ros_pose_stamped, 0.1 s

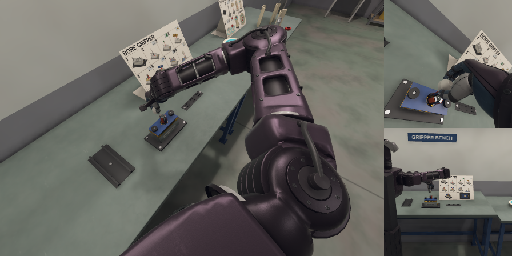R 514 -162 166, 1 0 -100, 100 3 1, 22, tips 13 21 104, 20 56 105, 5 55 105, -8 35 47, -18 35 43. Base. Camera 108 -45 615, 45 -33 -83, -60 -80 0
pose: {position: {x: 0.5139, y: -0.1619, z: 0.1664}, orientation: {x: 0.697, y: 0.717, z: 0.003, w: 0.001}}
gripper: {position: 0.0217}
thumb: {thumb_x: 0.0132, thumb_y: 0.0211, thumb_z: 0.1040}
index: {index_x: 0.0196, index_y: 0.0555, index_z: 0.1048}
middle: {middle_x: 0.0048, middle_y: 0.0552, middle_z: 0.1049}
ring: {ring_x: -0.0080, ring_y: 0.0353, ring_z: 0.0471}
little: {little_x: -0.0182, little_y: 0.0347, little_z: 0.0427}
base: {forward: 0.0000, left: 0.0000, turn_left: 0.000}

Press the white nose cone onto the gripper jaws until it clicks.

pose: {position: {x: 0.5010, y: -0.1766, z: 0.1604}, orientation: {x: 0.692, y: 0.722, z: 0.002, w: 0.001}}
gripper: {position: 0.0068}
thumb: {thumb_x: 0.0142, thumb_y: 0.0370, thumb_z: 0.0993}
index: {index_x: 0.0186, index_y: 0.0491, index_z: 0.1029}
middle: {middle_x: 0.0050, middle_y: 0.0473, middle_z: 0.1020}
ring: {ring_x: -0.0081, ring_y: 0.0355, ring_z: 0.0469}
little: {little_x: -0.0178, little_y: 0.0340, little_z: 0.0435}
base: {forward: 0.0000, left: 0.0002, turn_left: 0.000}
